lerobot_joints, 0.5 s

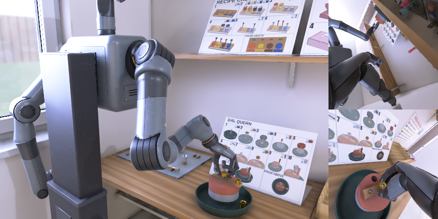R joints -33 26 -21 126 -25 -77 80, 340 -327 132, 1 1 -100, 61 -79 0, 19, tips 17 30 123, 25 65 125, 6 65 124, -13 40 61. L joints -53 13 -20 62 -9 104 -91, 91 266 113, 88 34 32, -28 93 -22, 96, tips 17 13 122, 29 -106 123, 6 -107 125, -18 -107 121. Torso joints 852. Base. Camera -547 -792 614, 73 64 -23, 66 -75 0
{"right_j1.pos": -33.3, "right_j2.pos": 26.1, "right_j3.pos": -20.7, "right_j4.pos": 126.2, "right_j5.pos": -24.5, "right_j6.pos": -76.6, "right_j7.pos": 80.1, "right_grip.pos": 20, "right_thumb_x.pos": 16.8, "right_thumb_y.pos": 29.8, "right_thumb_z.pos": 123.5, "right_index_x.pos": 25.2, "right_index_y.pos": 65.2, "right_index_z.pos": 124.9, "right_middle_x.pos": 5.6, "right_middle_y.pos": 65.5, "right_middle_z.pos": 123.7, "right_ring_x.pos": -13.2, "right_ring_y.pos": 40.1, "right_ring_z.pos": 61.3, "left_j1.pos": -52.7, "left_j2.pos": 13.3, "left_j3.pos": -19.8, "left_j4.pos": 62.4, "left_j5.pos": -9.4, "left_j6.pos": 103.6, "left_j7.pos": -90.6, "left_grip.pos": 100, "left_thumb_x.pos": 16.8, "left_thumb_y.pos": 12.6, "left_thumb_z.pos": 122.0, "left_index_x.pos": 29.1, "left_index_y.pos": -106.0, "left_index_z.pos": 123.5, "left_middle_x.pos": 5.6, "left_middle_y.pos": -106.9, "left_middle_z.pos": 124.6, "left_ring_x.pos": -18.0, "left_ring_y.pos": -107.0, "left_ring_z.pos": 121.0, "t1.pos": 852.0, "forward.pos": 0.0, "left.pos": 0.0, "turn_left.pos": 0.0}

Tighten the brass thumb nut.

{"right_j1.pos": -23.3, "right_j2.pos": 11.3, "right_j3.pos": -19.2, "right_j4.pos": 117.7, "right_j5.pos": -32.7, "right_j6.pos": -99.3, "right_j7.pos": 98.4, "right_grip.pos": 4, "right_thumb_x.pos": 18.4, "right_thumb_y.pos": 44.2, "right_thumb_z.pos": 119.3, "right_index_x.pos": 24.2, "right_index_y.pos": 54.7, "right_index_z.pos": 122.1, "right_middle_x.pos": 5.6, "right_middle_y.pos": 62.4, "right_middle_z.pos": 122.6, "right_ring_x.pos": -13.3, "right_ring_y.pos": 41.1, "right_ring_z.pos": 57.7, "left_j1.pos": -52.6, "left_j2.pos": 13.2, "left_j3.pos": -19.9, "left_j4.pos": 62.1, "left_j5.pos": -9.5, "left_j6.pos": 103.9, "left_j7.pos": -90.7, "left_grip.pos": 100, "left_thumb_x.pos": 16.8, "left_thumb_y.pos": 12.6, "left_thumb_z.pos": 122.0, "left_index_x.pos": 29.1, "left_index_y.pos": -105.9, "left_index_z.pos": 123.5, "left_middle_x.pos": 5.6, "left_middle_y.pos": -106.9, "left_middle_z.pos": 124.6, "left_ring_x.pos": -18.0, "left_ring_y.pos": -107.0, "left_ring_z.pos": 121.0, "t1.pos": 852.4, "forward.pos": 0.0, "left.pos": 0.0, "turn_left.pos": 0.0}
